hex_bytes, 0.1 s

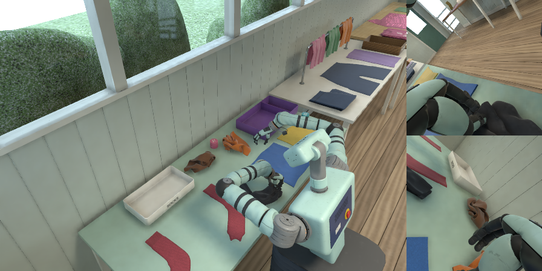R 297 1139 1443, -17 99 -2, -98 -17 -12, 40, tips 13 13 104, 18 65 105, 3 66 105. L 346 1219 1152, 2 100 0, -90 2 -44, 0, tips 17 -39 102, 19 -51 106, 6 -44 103. Base. Camera 1267, -3 59 80, 100 5 0

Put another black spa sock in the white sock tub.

8008008008008008008158008008008008008008008008007FD7C78678197F67EFFFF800800800800800800800800800800800800
